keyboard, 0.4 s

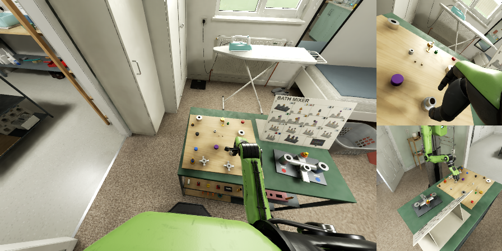R 268 665 329, 0 100 0, 34 0 94, 27, tips 15 18 124, 15 76 125, 6 43 74, -10 40 66. Base. Camera 734, 0 80 60, 100 0 0

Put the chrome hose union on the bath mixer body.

> a2 f37 q2 x1
